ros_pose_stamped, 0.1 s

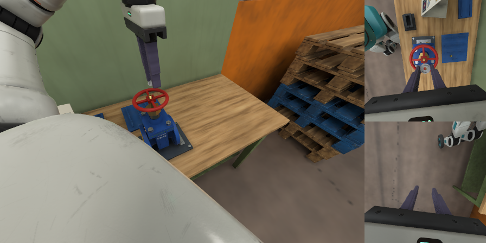R 382 -588 1128, 0 0 -100, 40 92 0, 45. L 330 333 1133, 0 2 -100, 30 96 1, 33. Base. Head 40 49. Camera 130 50 1325, 50 43 -75, 64 -76 0
right_pose: {position: {x: 0.3817, y: -0.5878, z: 1.1278}, orientation: {x: 0.205, y: 0.979, z: 0.000, w: 0.002}}
right_gripper: {position: 0.0454}
left_pose: {position: {x: 0.3298, y: 0.3325, z: 1.1331}, orientation: {x: -0.150, y: -0.989, z: -0.008, w: 0.003}}
left_gripper: {position: 0.0330}
base: {forward: 0.0000, left: 0.0000, turn_left: 0.000}
head: {pan: 0.700, tilt: 0.850}

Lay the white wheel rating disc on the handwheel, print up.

right_pose: {position: {x: 0.3816, y: -0.5878, z: 1.1277}, orientation: {x: 0.205, y: 0.979, z: 0.000, w: 0.002}}
left_pose: {position: {x: 0.3250, y: 0.3337, z: 1.1291}, orientation: {x: -0.150, y: -0.989, z: -0.008, w: 0.003}}
left_gripper: {position: 0.0319}
